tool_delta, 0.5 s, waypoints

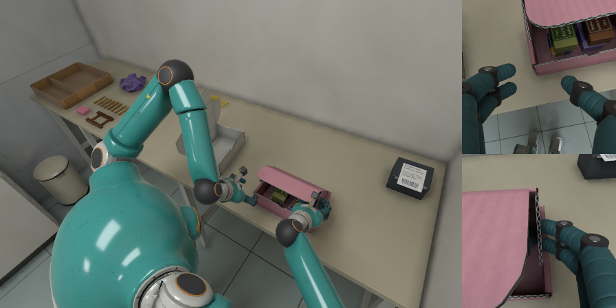R 218 731 469, 54 49 68, 79 -2 -61, 0, tips 0 -7 145, 12 7 146, -12 7 146. L -11 697 509, 42 74 52, 65 15 -75, 50, tips 0 34 145, 12 -33 147, -12 -33 147. Base. Camera 855, -7 71 70, 100 10 0

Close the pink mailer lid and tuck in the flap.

R500499501500501500500t500522487i500482491m500486494 L554507454471476554501t500500500i500499500 B500500500
